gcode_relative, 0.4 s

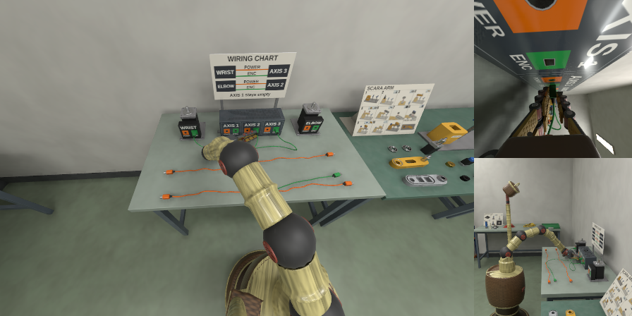R 712 297 55, 71 -71 1, -1 0 100, 15. Camera 50 217 702, 58 16 -80, 26 -96 0

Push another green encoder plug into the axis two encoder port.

G91 G1 X-1.8 Y0.4 Z0.7 A-0.2 B-0.1 C0.0 S42.1
